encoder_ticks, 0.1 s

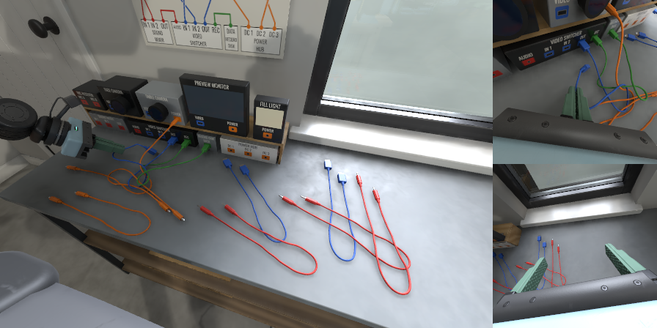R joints 128 80 -63 129 80 -79 42, 505 -343 264, 69 11 -71, 15 -99 -1, 110. L joints 86 88 -61 89 127 -49 -59, 537 507 50, 52 -48 -70, -67 -74 0, 2. Torso joints 277. Base. Head 17 46. Camera 230 24 433, 67 21 -72, 29 -96 0
3499,2954,1336,3514,2960,1152,2523,110,3028,3045,1349,3061,3490,1487,1381,2,277,0,0,2048,2243,2569

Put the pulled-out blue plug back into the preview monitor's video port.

3499,2953,1336,3514,2959,1151,2523,110,2997,3069,1331,3079,3531,1522,1337,0,277,0,0,2048,2243,2569
